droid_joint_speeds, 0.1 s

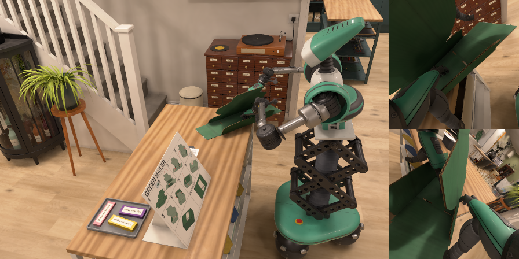R joints -7 65 7 124 75 -60 -15, 421 -275 841, 0 1 -100, 76 65 1, 96, tips 15 -36 106, 22 129 107, 4 130 108, -12 131 104, -30 124 84. L joints 70 26 -84 111 45 -64 34, 403 -82 805, -3 5 -100, -60 80 6, 96, tips 15 35 107, 21 -129 108, 4 -130 109, -13 -130 105, -30 -124 85. Torso joints 220. Base. Camera 248 1603 1884, 25 -80 -55, -96 -26 -6

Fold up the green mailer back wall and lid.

[0.23, 0.04, -0.09, -0.32, 0.09, -0.01, -0.11, 0.00, 0.000, 0.000, 0.000, 0.000, 0.000, 0.000, 0.000, 0.000, 0.000, 0.000, 0.000, 0.000, 0.000, 0.000, 0.000, 0.00, 0.00, 0.00, 0.00, 0.00, 0.00, 0.00, 0.00, 0.000, 0.000, 0.000, 0.000, 0.000, 0.000, 0.000, 0.000, 0.000, 0.000, 0.000, 0.000, 0.000, 0.000, 0.000, 0.000, 0.000, 0.000, 0.00]
